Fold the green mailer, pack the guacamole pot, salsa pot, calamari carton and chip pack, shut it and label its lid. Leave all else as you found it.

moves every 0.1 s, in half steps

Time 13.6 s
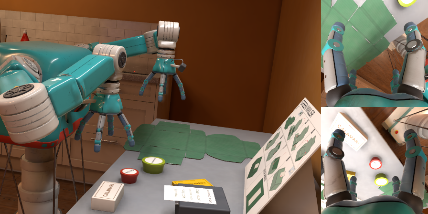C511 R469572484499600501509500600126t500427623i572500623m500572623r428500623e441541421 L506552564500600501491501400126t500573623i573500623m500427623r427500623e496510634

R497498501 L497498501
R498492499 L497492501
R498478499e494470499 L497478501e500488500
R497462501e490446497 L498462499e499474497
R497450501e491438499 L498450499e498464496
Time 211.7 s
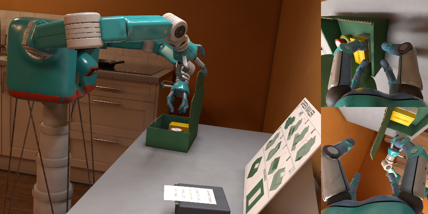C511 R531528573540560569427475564097t500445623i555500623m500555623r445500623e450503494 L525581641487584447446538575042t500527623i527500623m500472623r473500623e488514722

hold
R496498500
hold
hold
L497496501
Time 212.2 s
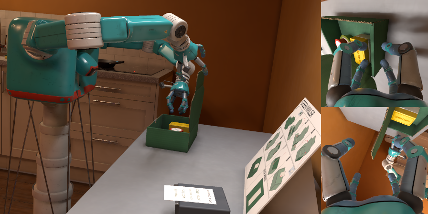C511 R531528573541560569428475564097t500445623i555500623m500555623r445500623e451503494 L525581641487584447446538575042t500527623i527500623m500472623r473500623e488514722

L493494500
hold
hold
R499498502i499500500r501500500 L498496499
R502502508t500504500i495500500m500496500r505500500
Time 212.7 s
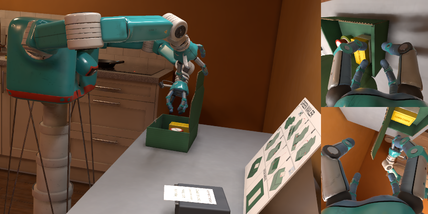C511 R531528574541560569428475565097t500445623i555500623m500555623r445500623e451503494 L524580641487584447446538575042t500527623i527500623m500472623r473500623e488514723

R505506515501500498500
R511514525t500504500i495500500m500496500r506500500
R515522530t500503500i495500500m500495500r505500500
R517524531501500503500i495500500m500495500r505500500
R517522526t500502500i495500500m500495500r505500500
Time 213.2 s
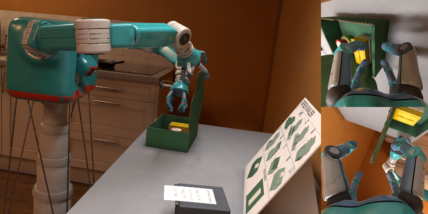C511 R535534581540560569428474564085t500450623i547500623m500548623r453500623e456506498 L524580641487584447446538575042t500527623i527500623m500472623r473500623e488514723

R513516522501500503500t500502500i495500500m500495500r505500500 L499502502
R509512517t500503500i495500500m500495500r505500500 L499508502
R503506511501500503500t500504500i495500500m500495500r505500500 L500512500498498499500
R500502507t500505500i495500500m500495500r505500500 L498512499
Rt500505500i495500500m500495500r505500500 L498512499
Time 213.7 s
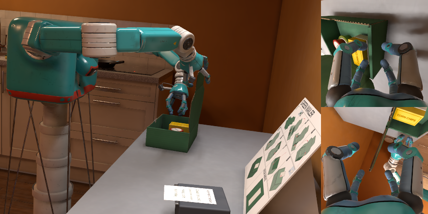C511 R537537584539560570428472564073t500456623i541500623m500542623r460500623e459508502 L524584641487584447445539574042t500527623i527500623m500472623r473500623e488516723

R499498502t500505500i495500500m500495500r505500500 L499510502
Rt500505500i495500500m500495500r505500500 L499504502
Rt500505500i495500500m500495500r505500500
Rt500505500i495500500m500495500r505500500
R496496500t500505500i495500500m500495500r505500500
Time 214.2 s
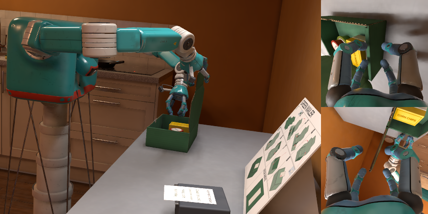C511 R537537584539560570428473564059t500463623i534500623m500535623r466500623e460508502 L525585641487584447445539574042t500527623i527500623m500472623r473500623e488517723

Rt500505500i495500500m500495500r505500500
Rt500505500i495500500m500494500r505500500
Rt500505500i495500500m500494500r505500500
Rt500504500i495500500m500494500r505500500
Rt500504500i495500500m500494500r505500500
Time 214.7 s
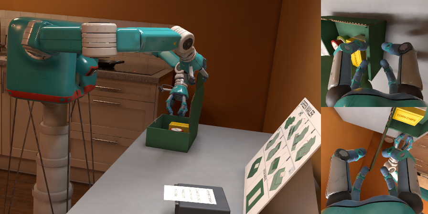C511 R537537584539560570428473564044t500470623i527500623m500527623r473500623e459508502 L525585641487584447445539574042t500527623i527500623m500472623r473500623e488517723

Rt500504500i495500500m500494500r505500500 L498500499
Rt500504500i495500500m500494500r505500500 L498506499
Rt500504500i495500500m500494500r505500500 L497510501
Rt500504500i495500500m500494500r505500500 L499512502
Rt500504500i495500500m500494500r505500500 L499514502
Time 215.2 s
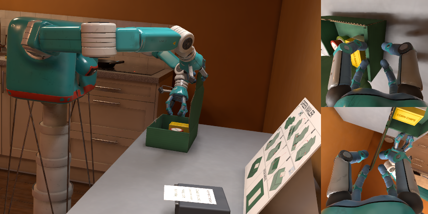C511 R537537584539560570428473564030t500476623i520500623m500519624r480500623e459508502 L525586641488583446446540574042t500527623i528500623m500472623r473500623e488518722

Rt500504500i495500500m500494500r505500500 L499516502
Rt500504500i495500500m500494500r505500500 L498518503i500500501
Rt500504501i494500500m500494500r505500500
Rt500504501i494500500m500494500r506500500 L498516503
Rt500505500i494500499m500494499r506500499
